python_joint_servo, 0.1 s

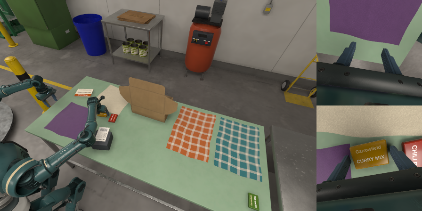R joints 92 27 -91 60 -93 77 -158, 649 -189 839, 26 7 -96, 21 -98 -1, 92. L joints 111 27 -92 78 107 -101 -37, 510 126 977, 0 0 -100, -100 1 0, 60. Torso joints 246. Base. Camera 31 -903 1857, 64 23 -74, 36 -93 2
right.servo_j([1.613, 0.471, -1.589, 1.055, -1.625, 1.337, -2.758])
right.gripper.move(0.092)
left.servo_j([1.941, 0.463, -1.612, 1.368, 1.870, -1.756, -0.652])
left.gripper.move(0.060)
torso.move(0.246)
base.move(0.000, 0.000, 0.000)

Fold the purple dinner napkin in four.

right.servo_j([1.634, 0.473, -1.583, 1.061, -1.617, 1.359, -2.756])
left.servo_j([1.935, 0.470, -1.614, 1.378, 1.866, -1.749, -0.650])
